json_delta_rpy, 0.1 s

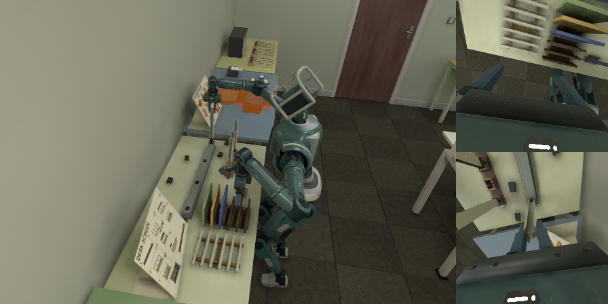R 557 -388 306, 0 0 -100, 100 0 0, 21. L 269 420 352, 0 0 -100, 0 -100 0, 110. Base. Camera 200 1485 1342, 10 -81 -58, -99 -16 5

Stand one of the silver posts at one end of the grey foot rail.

{"right": {"position": {"x": 0.0, "y": 0.1, "z": -3.2}, "grip": 0.01}}
